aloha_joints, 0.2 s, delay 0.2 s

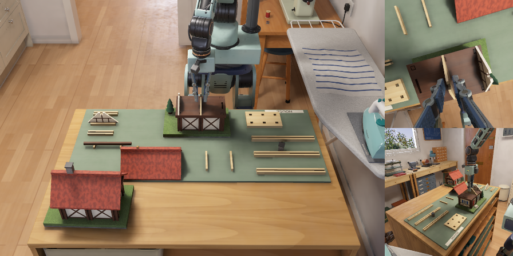R joints 6 14 -9 123 4 42 -18, 405 -92 157, 1 0 -100, 1 -100 0, 20. Torso joints 435. Base. Camera 1638 -92 1069, -75 -2 -66, -2 100 0
[0.109, 0.245, -0.150, 2.152, 0.063, 0.734, -0.311, 0.14, 0.435, 0.000, 0.000, 0.000]

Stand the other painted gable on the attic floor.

[0.167, 0.178, -0.175, 2.065, 0.051, 0.887, -0.439, 0.14, 0.435, 0.000, 0.000, 0.000]
